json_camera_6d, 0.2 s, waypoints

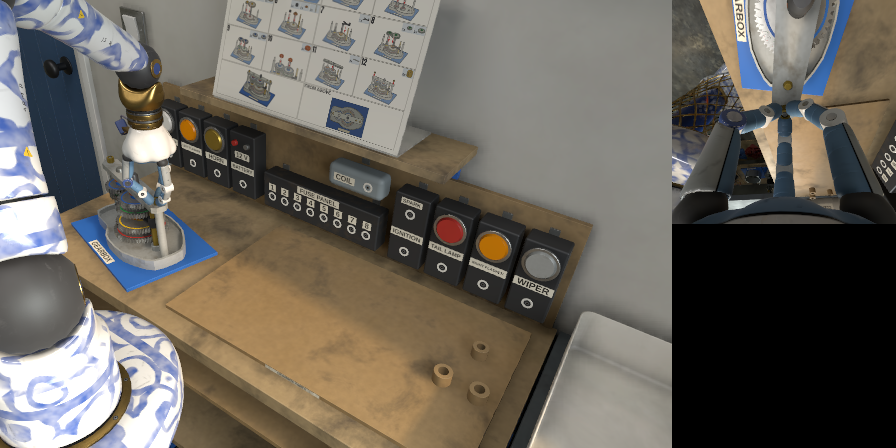R -343 -51 992, -7 84 54, 95 -12 30, 7, tips 0 -11 145, 12 4 146, -9 6 146. Base. Camera 685, 7 -83 -55
{"arm": {"position": [-0.343, -0.051, 0.992], "rotation": [-0.312, -0.535, 0.785, 0.948, -0.116, 0.298], "gripper": 0.007, "thumb": [0.000, -0.011, 0.145], "index": [0.012, 0.004, 0.146], "middle": [-0.009, 0.006, 0.146]}, "base": [0.000, 0.000, 0.000]}

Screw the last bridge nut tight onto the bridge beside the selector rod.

{"arm": {"position": [-0.342, -0.051, 0.993], "rotation": [-0.304, -0.536, 0.787, 0.950, -0.111, 0.292], "gripper": 0.008, "thumb": [0.001, 0.005, 0.137], "index": [-0.012, -0.002, 0.132], "middle": [0.008, -0.008, 0.133]}, "base": [0.000, 0.000, 0.000]}
